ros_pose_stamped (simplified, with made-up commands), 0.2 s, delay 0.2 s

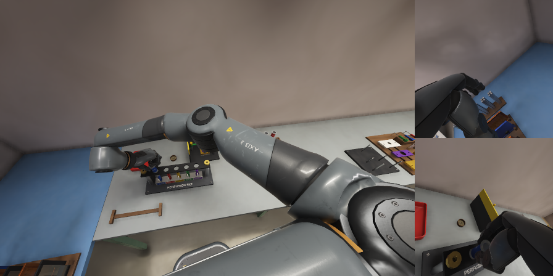R 515 114 170, -2 -8 -100, 59 -81 5, 12, tips 17 30 122, 24 58 124, 6 59 123, -14 43 56. L 346 602 356, 0 1 -100, -23 -97 -1, 96, tips 17 13 122, 29 -106 123, 6 -107 125, -18 -107 121. Base. Head -17 48. Camera 125 -23 722, 64 -20 -74, -30 -95 0
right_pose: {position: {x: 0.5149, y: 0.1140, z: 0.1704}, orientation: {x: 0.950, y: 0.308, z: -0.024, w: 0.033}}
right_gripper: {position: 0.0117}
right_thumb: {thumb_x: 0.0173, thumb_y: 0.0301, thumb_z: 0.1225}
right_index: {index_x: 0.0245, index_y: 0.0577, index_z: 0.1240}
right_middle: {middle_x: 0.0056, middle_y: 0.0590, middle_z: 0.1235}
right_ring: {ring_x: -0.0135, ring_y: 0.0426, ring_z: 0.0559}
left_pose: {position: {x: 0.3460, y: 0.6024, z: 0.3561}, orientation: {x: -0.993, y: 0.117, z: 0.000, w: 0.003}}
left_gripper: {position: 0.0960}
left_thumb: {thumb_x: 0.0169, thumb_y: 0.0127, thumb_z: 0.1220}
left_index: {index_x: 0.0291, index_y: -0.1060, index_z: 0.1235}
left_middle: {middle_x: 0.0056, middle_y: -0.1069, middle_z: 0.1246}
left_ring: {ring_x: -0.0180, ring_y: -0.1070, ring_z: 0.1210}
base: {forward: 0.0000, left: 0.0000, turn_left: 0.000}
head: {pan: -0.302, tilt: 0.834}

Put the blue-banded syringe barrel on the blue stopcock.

right_pose: {position: {x: 0.5148, y: 0.1134, z: 0.1740}, orientation: {x: 0.950, y: 0.309, z: -0.032, w: 0.029}}
right_gripper: {position: 0.0000}
right_thumb: {thumb_x: 0.0193, thumb_y: 0.0502, thumb_z: 0.1165}
right_index: {index_x: 0.0235, index_y: 0.0467, index_z: 0.1200}
right_middle: {middle_x: 0.0056, middle_y: 0.0470, middle_z: 0.1185}
right_ring: {ring_x: -0.0134, ring_y: 0.0420, ring_z: 0.0564}
left_pose: {position: {x: 0.3463, y: 0.6025, z: 0.3561}, orientation: {x: -0.993, y: 0.117, z: 0.001, w: 0.003}}
